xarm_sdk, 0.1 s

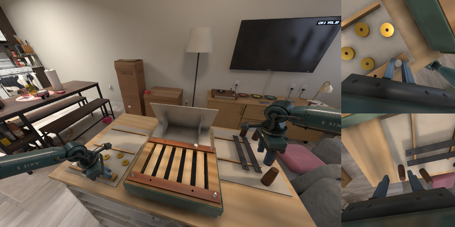R 436 -382 192, -4 -15 -99, 97 -24 0, 50. L 438 305 47, 16 -25 -95, -85 -53 0, 19. Base. Camera 119 1 583, 86 1 -52, 1 -100 0
right.set_servo_cartesian([435.8, -381.8, 191.5, -179.8, 9.1, 76.2])
right.set_gripper_position(387)
left.set_servo_cartesian([437.8, 305.1, 47.3, -180.0, -17.3, -58.2])
left.set_gripper_position(146)
base.move(0.0, 0.0, 0.0)

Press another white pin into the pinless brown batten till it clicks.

left.set_servo_cartesian([437.8, 304.9, 47.4, -180.0, -17.3, -58.1])
left.set_gripper_position(0)
base.move(0.1, 0.2, 0.0)
